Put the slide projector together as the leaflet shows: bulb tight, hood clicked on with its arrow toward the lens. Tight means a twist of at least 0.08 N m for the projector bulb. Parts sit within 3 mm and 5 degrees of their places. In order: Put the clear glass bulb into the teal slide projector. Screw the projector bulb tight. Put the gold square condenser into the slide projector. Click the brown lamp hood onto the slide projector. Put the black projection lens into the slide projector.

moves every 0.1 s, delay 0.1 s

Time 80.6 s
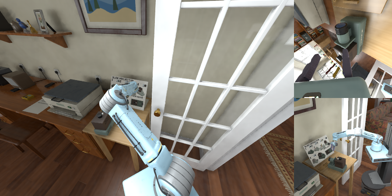C539 R437637410429570493570571491061e463573338 E475539

hold
hold
hold
hold
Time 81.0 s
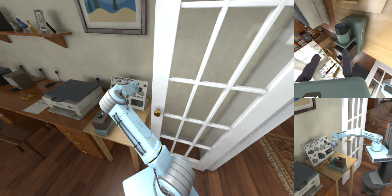C539 R437637410429570493570571491061e463573338 E475539

done
